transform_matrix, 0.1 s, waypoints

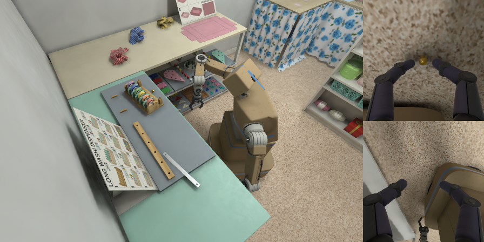R 384 -240 434, 0 0 -100, -97 -25 0, 57, tips 0 -37 146, 0 37 146. L 190 378 24, 0 0 -100, 100 0 0, 30, tips 0 24 146, 0 -23 147. Base. Camera 567 839 1675, -3 -61 -80, -100 5 0
right matrix: 0.253 -0.967 -0.004 0.384 -0.967 -0.253 0.004 -0.240 -0.005 0.003 -1.000 0.434; gripper: 0.057; thumb: 0.000 -0.037 0.146; index: 0.000 0.037 0.146
left matrix: 0.002 1.000 0.000 0.190 1.000 -0.002 0.002 0.378 0.002 0.000 -1.000 0.024; gripper: 0.030; thumb: 0.000 0.024 0.146; index: 0.000 -0.023 0.147
base: 0.000 0.000 0.000

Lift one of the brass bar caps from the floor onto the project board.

right matrix: 0.253 -0.967 -0.004 0.384 -0.967 -0.253 0.004 -0.240 -0.005 0.003 -1.000 0.433; gripper: 0.058
left matrix: 0.000 1.000 0.000 0.190 1.000 0.000 -0.004 0.378 -0.004 0.000 -1.000 0.016; gripper: 0.031; index: 0.000 -0.024 0.146
base: 0.000 0.000 -0.001
